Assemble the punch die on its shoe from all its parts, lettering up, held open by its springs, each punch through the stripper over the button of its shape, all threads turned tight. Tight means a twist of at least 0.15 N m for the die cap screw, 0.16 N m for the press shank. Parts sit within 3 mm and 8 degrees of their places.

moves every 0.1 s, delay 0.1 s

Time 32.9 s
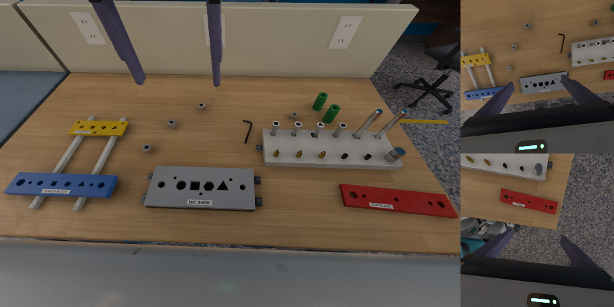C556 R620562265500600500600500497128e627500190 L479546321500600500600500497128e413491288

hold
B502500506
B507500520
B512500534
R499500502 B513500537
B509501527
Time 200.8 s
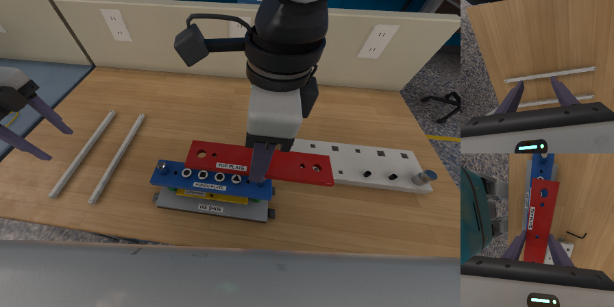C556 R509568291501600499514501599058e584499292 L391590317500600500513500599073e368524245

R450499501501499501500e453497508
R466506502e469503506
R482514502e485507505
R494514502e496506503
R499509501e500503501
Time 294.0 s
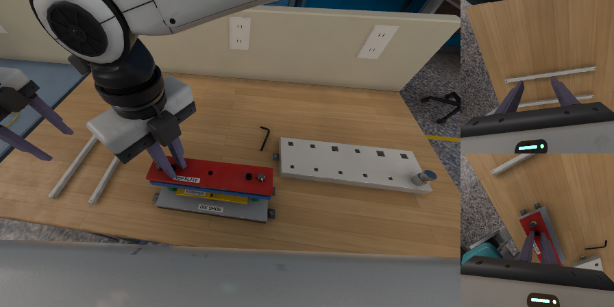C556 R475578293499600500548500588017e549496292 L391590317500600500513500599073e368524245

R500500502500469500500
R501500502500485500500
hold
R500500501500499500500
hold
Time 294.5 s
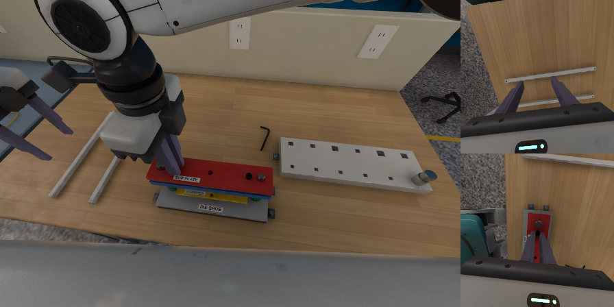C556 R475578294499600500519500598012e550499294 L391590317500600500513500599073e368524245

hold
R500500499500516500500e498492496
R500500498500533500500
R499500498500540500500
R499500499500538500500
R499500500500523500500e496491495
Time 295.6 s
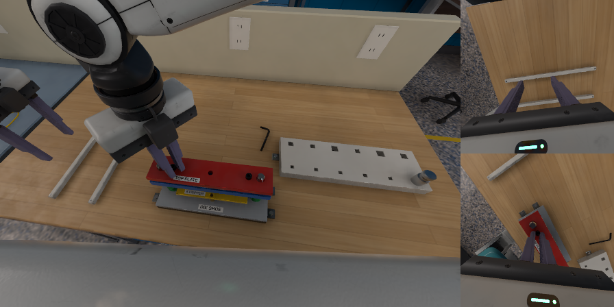C556 R475579293499600500571501570012e548493291 L391590317500600500513500599073e368524245

R501500501500499499506
hold
hold
R500500501
hold
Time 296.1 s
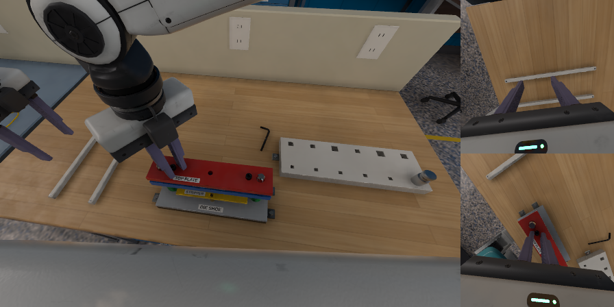C556 R475579293500600500571500570018e548493290 L391590317500600500513500599073e368524245

R500500500500497500500
R500500500500485501500
R501500501500472501500
R501500502500466500500
R501500502500467499482e501508504
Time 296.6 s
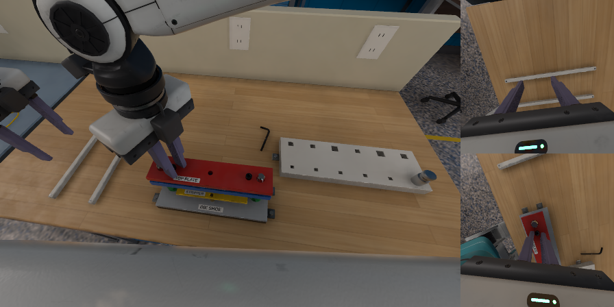C556 R475579294499600500542500591018e549497293 L391590317500600500513500599073e368524245

R501500501500477500500
R500500500500488500500
hold
R500500500500499500500
hold
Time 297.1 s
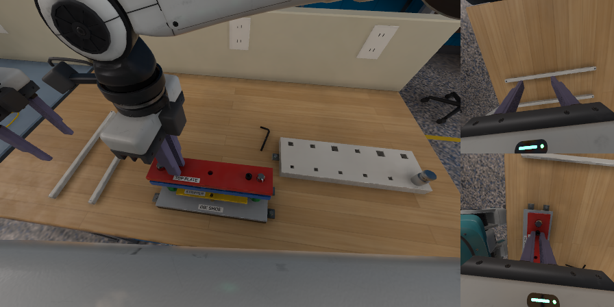C556 R475579294499600500519500598012e550498294 L391590317500600500513500599073e368524245

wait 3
R499500500500515500500
R499500499500530500500
R499500499500535500500e497488493
R499500499501536500500
R499500499501536500500
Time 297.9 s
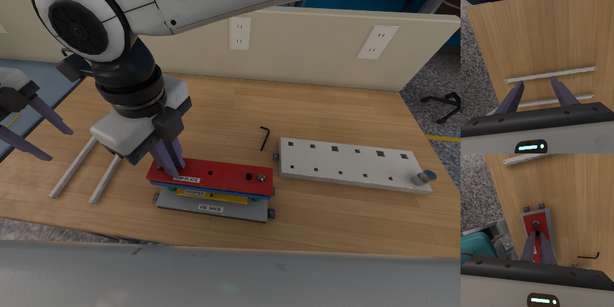C556 R475578293499600500557501582012e548494291 L391590317500600500513500599073e368524245

R499500499500533500500
R500500500500520500500
R500500501500507500500
hold
hold
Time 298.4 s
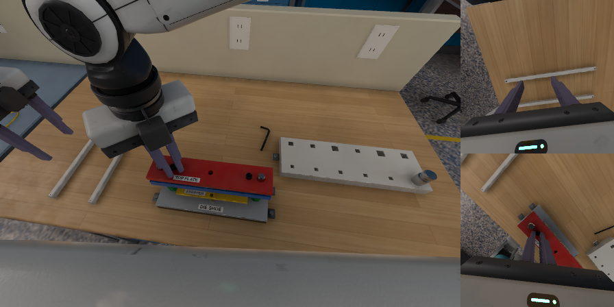C556 R474578292499600500584501554011e548492290 L391590317500600500513500599073e368524245

R501501501500499500510
R501501501500499500507
hold
hold
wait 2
R500500500500490500500
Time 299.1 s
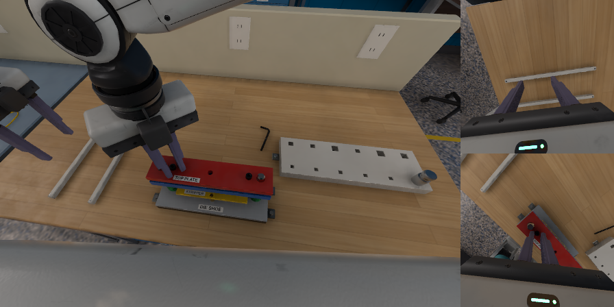C556 R474578293499600500584501554018e548492290 L391590317500600500513500599073e368524245

R501500501500473500500e502504503
R502500502500462500500
R501499502501458500500
R501500502501458500500
R501500503500458500500e502510505
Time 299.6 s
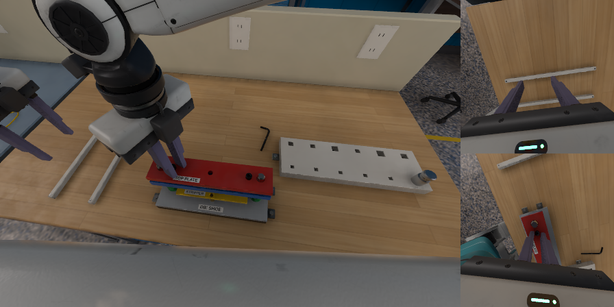C556 R475578293499600500539500592018e550498293 L391590317500600500513500599073e368524245

R501500502500466500482
R500500501500480500500
R500500501500492500500
R499500500500498500500
hold
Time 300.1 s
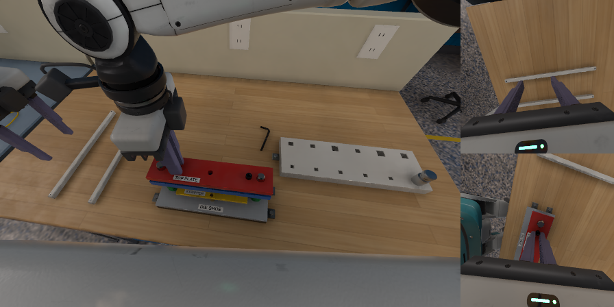C556 R475578294499600500498500600011e550500294 L391590317500600500513500599073e368524245

hold
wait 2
R500501499500515500500
R499501499500530500500
R499501498500537500500e498490495
R498501499500536500500
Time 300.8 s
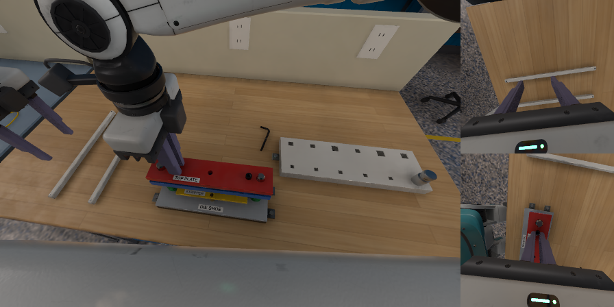C556 R475578294500600500525500597011e549497293 L391590317500600500513500599073e368524245

R498501500500523500500
hold
hold
R500500500500500500500
hold
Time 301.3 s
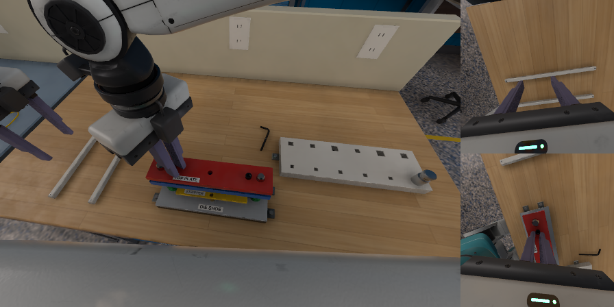C556 R475578293500600500550500587012e549496292 L391590317500600500513500599073e368524245

hold
hold
R499500501500500500511
hold
hold
hold
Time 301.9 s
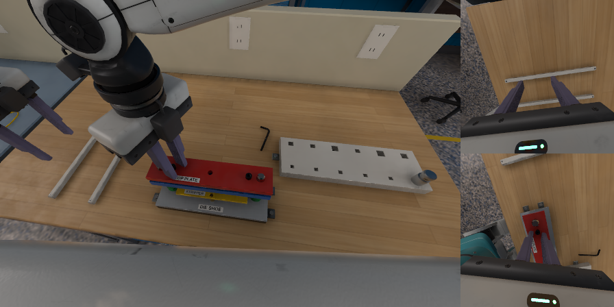C556 R475578293500600500549500587023e549496292 L391590317500600500513500599073e368524245

hold
hold
R500493500500501501500
R501486501500500501503
R509482500500492500500
R519482498500483500500
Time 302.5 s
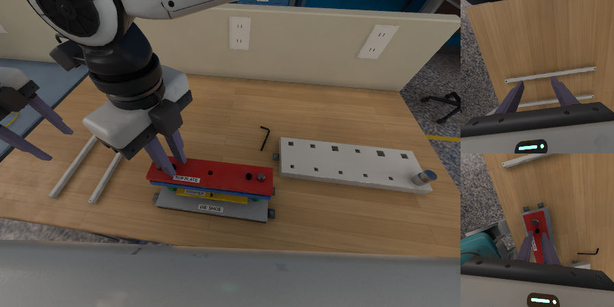C556 R477573293500600500545500589023e551494292 L391590317500600500513500599073e368524245

R531487496500473500500
R539493495500466500500e540501503
R543498494500463500500e543504502
R544500493500462499500e543509501
R542502494500463499500e541511499
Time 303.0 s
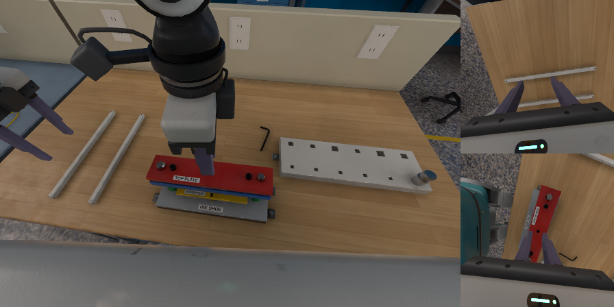C556 R498569290499600500484500599026e573496293 L391590317500600500513500599073e368524245

R538505495500466499500
R528512496500475499500
R517519497499485500500
R508519499499493499500
R502514500
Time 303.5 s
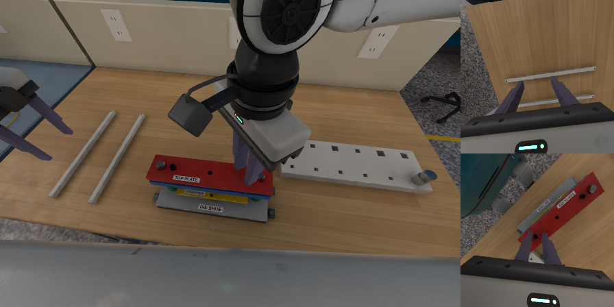C556 R511576288499600499446500584026e586504293 L391590317500600500513500599073e368524245

R500507499
hold
R500500500
hold
R500500500500498500483
R500500500500490500500
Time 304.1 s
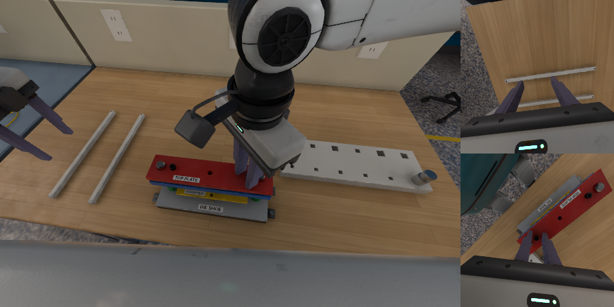C556 R511578288500600499446501584026e586504294 L391590317500600500513500599073e368524245

R500500499500484500500
R500500499500488500500
hold
hold
hold
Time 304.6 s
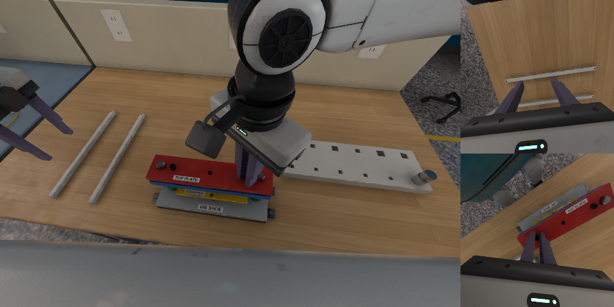C556 R511578288500600499432501574012e586506294 L391590317500600500513500599073e368524245

hold
hold
R498500502500523501500e500492497
R498500503500547501500
R499500504501556500500
R500500504501556500500e498485494
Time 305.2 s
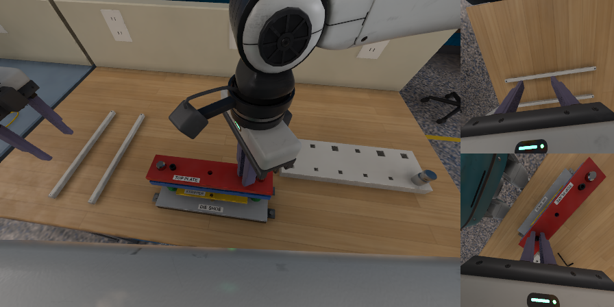C556 R511578289500600500482500598012e586502293 L391590317500600500513500599073e368524245

R500500503500555500500e499483493
R501500503500555500500
R502500503500556500500
R503500502500552500510e500486493
R503500501500535500506
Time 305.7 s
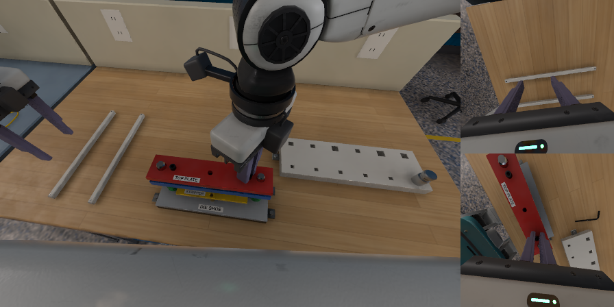C556 R511578290499600500569500572012e585496290 L391590317500600500513500599073e368524245

R502500500500512500500
R499499500500482500500
R498500499500457500500
R498500497500446500500e499513506
R498500497501445500500
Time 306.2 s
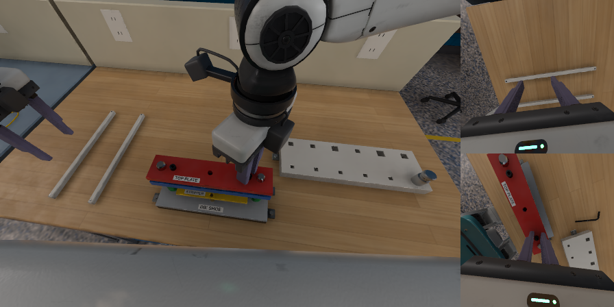C556 R511578290499600500542501591018e586497291 L391590317500600500513500599073e368524245

R499500496501445500500
R500500496500445499500e500512506
R501500497500445500500e500511504
R501500497500448500482
R501501498500465500500
